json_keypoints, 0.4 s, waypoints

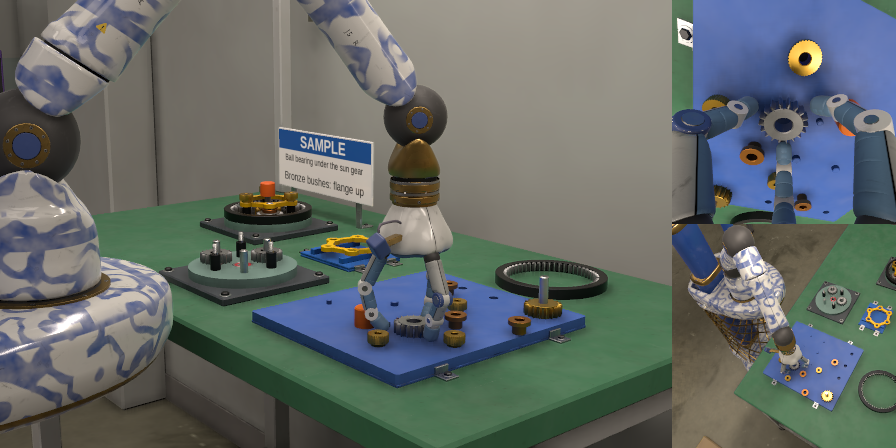R 441 -219 851, 1 0 -100, 21 98 0, 59, tips 0 -37 147, 33 18 147, -32 19 147. Base. Camera -350 -1003 1223, 63 74 -22, 76 -65 0
{"arm": {"points": [440.1, -218.8, 971.2, 433.1, -257.2, 851.2, 449.5, -180.4, 851.3], "thumb": [0.0, -36.8, 146.6], "index": [32.6, 18.4, 146.6], "middle": [-32.5, 18.8, 147.1]}, "base": [0.0, 0.0, 0.000]}

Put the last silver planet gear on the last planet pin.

{"arm": {"points": [439.8, -218.5, 971.0, 434.0, -251.3, 850.9, 448.2, -185.8, 851.0], "thumb": [0.0, -31.8, 146.6], "index": [27.4, 16.2, 146.6], "middle": [-27.5, 15.8, 147.1]}, "base": [0.0, 0.2, 0.000]}
